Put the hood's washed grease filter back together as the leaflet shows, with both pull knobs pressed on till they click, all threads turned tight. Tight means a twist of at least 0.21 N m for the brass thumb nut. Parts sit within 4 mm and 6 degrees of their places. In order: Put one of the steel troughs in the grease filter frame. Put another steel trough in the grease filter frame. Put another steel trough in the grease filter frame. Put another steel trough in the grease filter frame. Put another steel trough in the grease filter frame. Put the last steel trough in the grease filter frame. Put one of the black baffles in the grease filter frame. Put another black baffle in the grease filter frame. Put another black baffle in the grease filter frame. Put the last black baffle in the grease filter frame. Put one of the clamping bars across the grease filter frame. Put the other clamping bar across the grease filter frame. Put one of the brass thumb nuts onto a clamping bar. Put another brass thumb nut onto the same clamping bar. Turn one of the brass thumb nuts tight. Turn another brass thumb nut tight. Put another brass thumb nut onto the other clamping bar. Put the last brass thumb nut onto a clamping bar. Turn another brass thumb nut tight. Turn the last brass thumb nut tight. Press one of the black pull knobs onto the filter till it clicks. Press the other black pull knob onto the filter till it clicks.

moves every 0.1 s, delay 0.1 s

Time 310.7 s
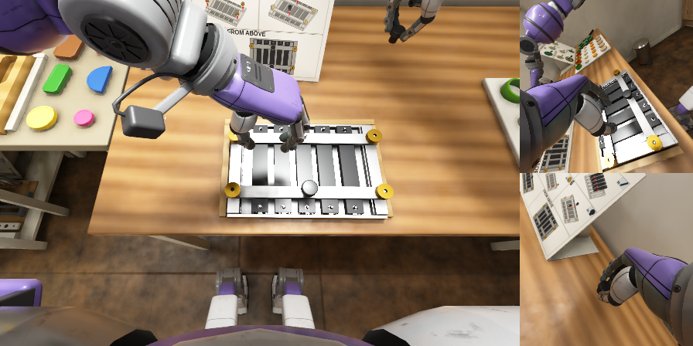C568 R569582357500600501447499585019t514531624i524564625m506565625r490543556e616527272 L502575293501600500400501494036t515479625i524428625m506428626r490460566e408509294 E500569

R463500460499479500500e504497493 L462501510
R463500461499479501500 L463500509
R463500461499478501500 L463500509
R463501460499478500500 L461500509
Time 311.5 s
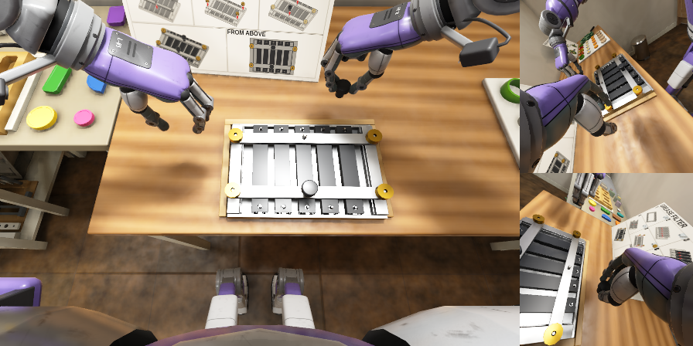C568 R537582322500600501407500536019t514531624i524564625m506565625r490543556e618527268 L469575301501600500400501494036t515479625i524428625m506428626r490460566e383516266 E500569

R468503465499481500500t503525491i497487496m500488495 L472500507
R474508473500485501500t503526490i497486495m500487495 L478500505
R483511482500490501500t503525491i498487496m500488495 L484500504
R492511491499495500500t503520493i498490496m500490496 L490500502
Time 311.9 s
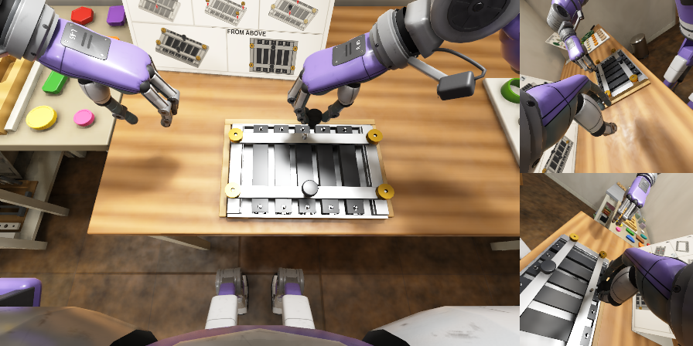C568 R525584308500600501401500511019t514531624i524564625m506565625r490543556e615529274 L458575303501600500400501494036t515479625i524428625m506428626r490460566e379518257 E500569

R497508497499498500500 L495500502
R499504499 L498500501
Rt502520494i499489497
hold
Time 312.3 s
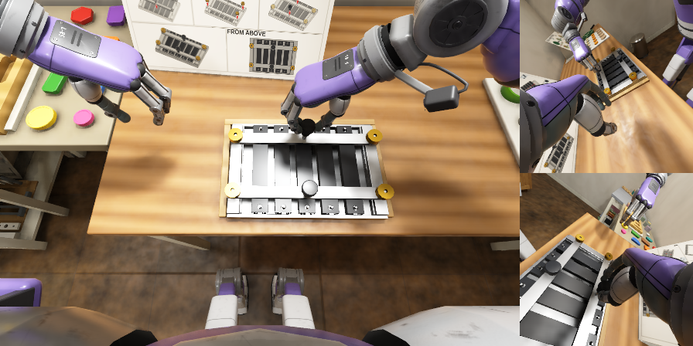C568 R523587307500600500400500508019t515530624i523565625m506565625r490543556e613530275 L455575304500600500400500494036t515479625i524428625m506428626r490460566e379518255 E500569

hold
R501502502
R501505503
R501508501
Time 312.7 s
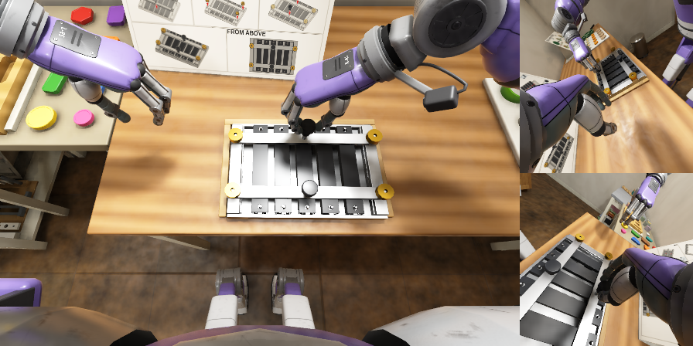C568 R523587307500600500400500508019t515530625i524564625m506565625r490543556e613530275 L455575304500600500400500494036t515479625i524428625m506428626r490460566e379518255 E500569

R501510500
R501509500
R500507500
R500505500
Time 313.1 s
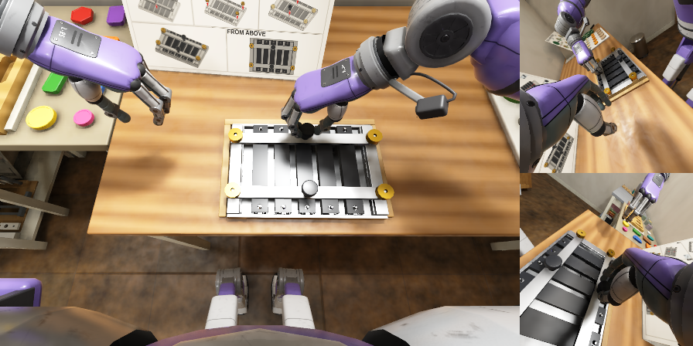C568 R524591307500600500400500508019t515530625i524564625m506565625r490543556e613532275 L455575304500600500400500494036t515479625i524428625m506428626r490460566e379518255 E500569

R500503500
R500504500
R500505500
R500507500t502522492
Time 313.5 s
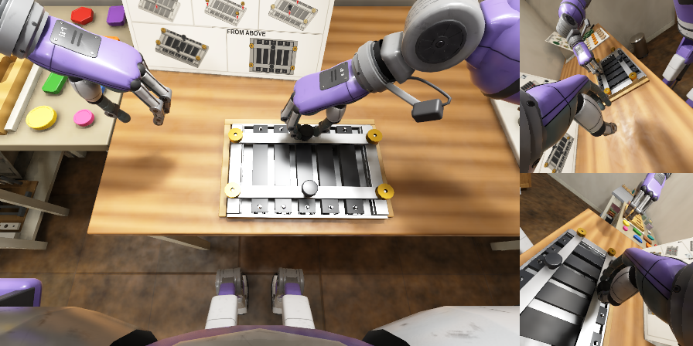C568 R524592307500600500400500508019t515530625i524564625m506564625r490543556e613533275 L455575304500600500400500494036t515479625i524428625m506428626r490460566e379518255 E500569

R500509500t502525491i498488496m500489496
R500510500t502527489i497487495m500488495
R500510500t503529489i497486495m500487495
R501510500i498487496
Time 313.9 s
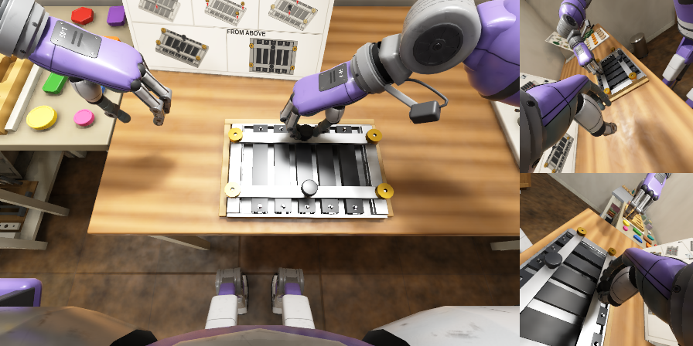C568 R523593308499600500400499508019t515530624i524563625m507564624r490543556e613533276 L455575304500600500400500494036t515479625i524428625m506428626r490460566e379518255 E500569

hold
R501507500
R501505500
R501502500
R501500500
R500498500
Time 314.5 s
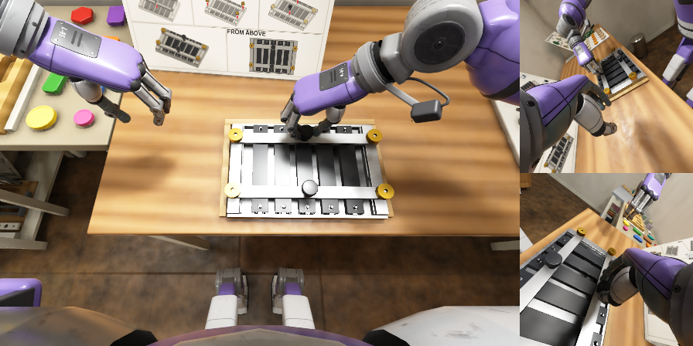C568 R524592307500600500400500508019t515530624i524564625m507564625r490543556e613533275 L455575304500600500400500494036t515479625i524428625m506428626r490460566e379518255 E500569

R500496500
R500496500
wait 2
Rt501514496i498492498m499492497
Rt500500499i500499500m500499500
Rt500499500i500501500m500501500
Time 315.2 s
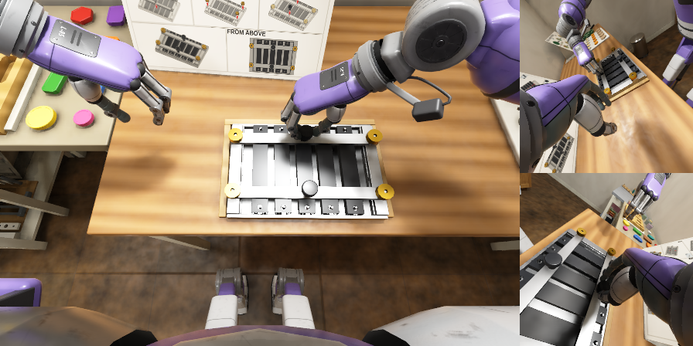C568 R524592307500600500400500508019t515530624i525565625m507565625r490543556e613533275 L455575304500600500400500494036t515479625i524428625m506428626r490460566e379518255 E500569

Rt500499500i500502500m500502500
Rt500499500i500502500m500502500
Rt500498500i500503500m500503500
Rt500493500i500506500m500507500r500498504
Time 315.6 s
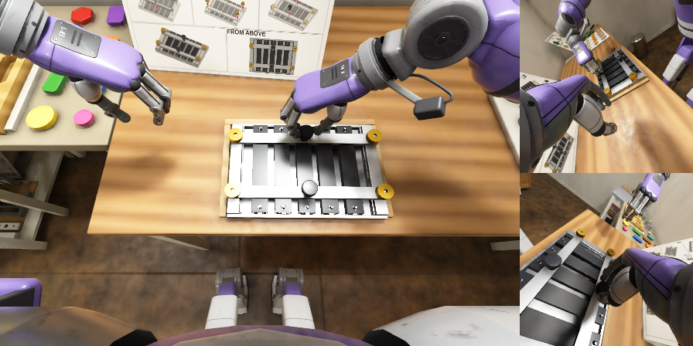C568 R524591307500600500400500508024t515528625i525567626m507567626r490543556e613533275 L455575304500600500400500494036t515479625i524428625m506428626r490460566e379518255 E500569

Ri499505500m500505500r500499505
Rr500499505
Rr500499505
Rr500499505
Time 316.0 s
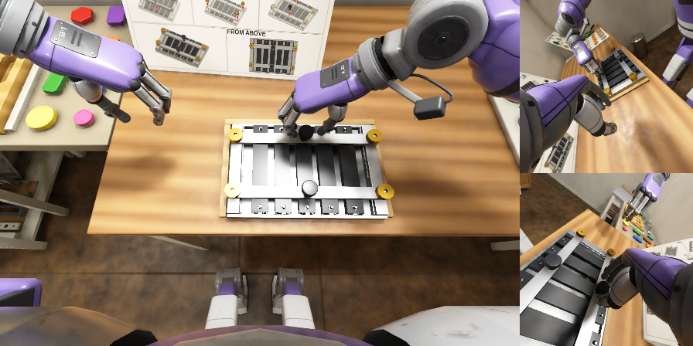C568 R524591307500600500400500508036t515522625i524572626m507573626r490542561e613533275 L455575304500600500400500494036t515479625i524428625m506428626r490460566e379518255 E500569

Rr500499504
R500498500
R500496500
R500491500e501493500
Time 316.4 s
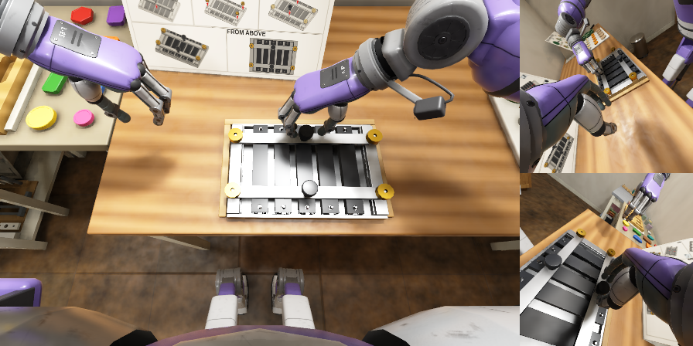C568 R524591307500600500400500508037t515521625i524572626m507573626r490540566e613533275 L455575304500600500400500494036t515479625i524428625m506428626r490460566e379518255 E500569

R500485500e502490500
R504479499
R510475499
R519474499
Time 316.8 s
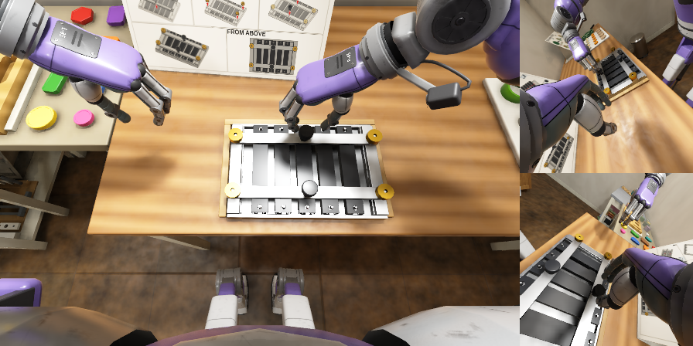C568 R524585307500600500400500508037t515521625i524572626m507573626r490540566e614529275 L455575304500600500400500494036t515479625i524428625m506428626r490460566e379518255 E500569

R529480498
R538487497
R546492497
R550497497
